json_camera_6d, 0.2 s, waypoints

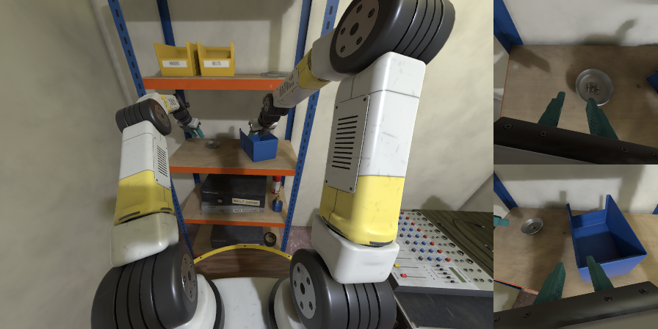R 41 -145 815, -24 23 94, 93 -21 29, 40. L -289 -172 993, 19 42 89, 94 18 -28, 40. Camera 476, 0 -85 -53
{"right": {"position": [0.041, -0.145, 0.815], "rotation": [-0.263, -0.950, 0.168, 0.935, -0.208, 0.288], "gripper": 0.040}, "left": {"position": [-0.289, -0.172, 0.993], "rotation": [0.273, -0.892, 0.359, 0.944, 0.175, -0.281], "gripper": 0.040}}

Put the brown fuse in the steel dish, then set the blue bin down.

{"right": {"position": [0.041, -0.146, 0.813], "rotation": [-0.263, -0.950, 0.170, 0.935, -0.208, 0.288], "gripper": 0.040}, "left": {"position": [-0.289, -0.172, 0.993], "rotation": [0.273, -0.893, 0.358, 0.944, 0.177, -0.279], "gripper": 0.040}}
